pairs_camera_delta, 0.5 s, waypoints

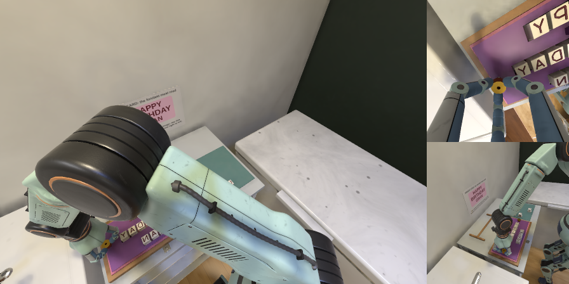R -359 339 586, 0 68 74, 92 29 -26, 20, tips 0 -18 146, 17 9 146, -14 9 146. Base. Camera 1544, 0 -68 -73

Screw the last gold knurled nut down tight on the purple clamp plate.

position x=+1 y=+8 z=+11 rotation rx=+0.0 ry=-2.7 rz=-2.6 grip=-15 thumb thumb_x=+0 thumb_y=+15 thumb_z=-7 index index_x=-21 index_y=-11 index_z=-13 middle middle_x=+20 middle_y=-11 middle_z=-12
